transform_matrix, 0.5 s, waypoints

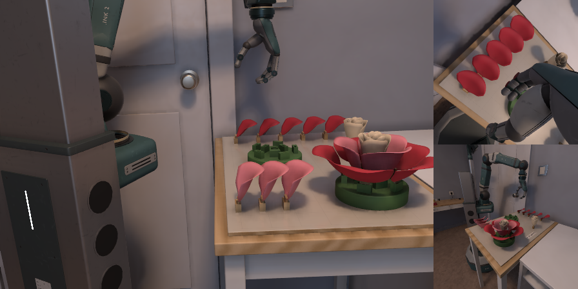R 383 -236 222, -28 54 -80, 37 -71 -60, 54, tips 15 12 124, 21 82 125, 4 82 125. Base. Camera -610 -664 329, 85 46 -27, 46 -88 -5
matrix: 0.888 0.366 -0.278 0.383 0.460 -0.708 0.537 -0.236 -0.001 -0.605 -0.796 0.222; gripper: 0.054; thumb: 0.015 0.012 0.124; index: 0.021 0.082 0.125; middle: 0.004 0.082 0.125
base: 0.000 0.000 0.000

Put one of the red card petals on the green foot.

matrix: 0.888 0.368 -0.275 0.387 0.459 -0.712 0.531 -0.253 0.000 -0.598 -0.802 0.216; gripper: 0.037; thumb: 0.015 0.025 0.124; index: 0.021 0.070 0.125; middle: 0.004 0.071 0.125
